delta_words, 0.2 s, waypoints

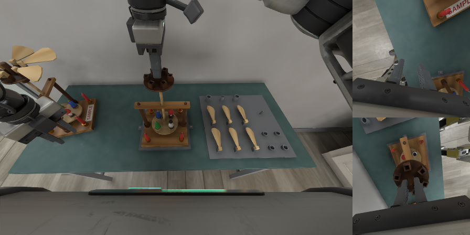R -52 201 284, -2 100 -1, -1 -1 -100, 15. L -360 350 161, 0 100 0, 46 0 89, 34. Base. Head 0 57. Camera 1332, 0 84 55, 100 0 0

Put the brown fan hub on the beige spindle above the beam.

R down 2 close 15 B500500500
